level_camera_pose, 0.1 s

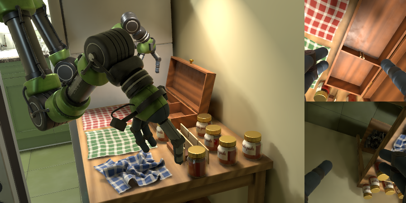R 1 308 572, 19 97 17, -67 0 75, 73, tips 0 -45 145, 12 45 147, -12 45 147. L -39 320 1330, 0 100 0, 80 0 59, 82, tips 0 49 145, 12 -50 146, -12 -50 147. Base. Camera 522, -2 33 94, 100 7 0
R500577393519597517433500575073t500500500i500500500m500500500 L490580583500600500580500559082t500500500i500500500m500500500 B500500500

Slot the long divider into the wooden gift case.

R500577393519597517433500575072i500501500m500501500 L494581572500600501582500557077t500497500i500502500m500502500
